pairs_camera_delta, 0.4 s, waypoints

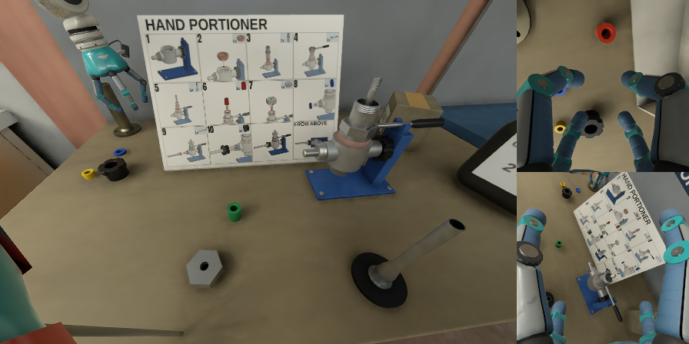R 199 -199 -50, -64 1 77, 72 -35 60, 126, tips 0 -73 123, 72 0 123, 0 72 123, -72 0 123. L -350 -190 480, 15 71 68, 76 -53 38, 52, tips 0 33 123, 33 0 123, 0 -32 123, -32 0 123. Base. Head 30 43. Camera 1229, 0 -73 -68

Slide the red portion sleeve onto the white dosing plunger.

R: position x=+0 y=+0 z=+0 | L: position x=+24 y=+5 z=+74 rotation rx=-1.2 ry=+0.0 rz=-0.1 thumb thumb_x=+0 thumb_y=+0 thumb_z=+0 index index_x=+0 index_y=+0 index_z=+0 middle middle_x=+0 middle_y=+0 middle_z=+0 ring ring_x=+0 ring_y=+0 ring_z=+0 | base forward=+0 left=+0 turn_left=+0.0
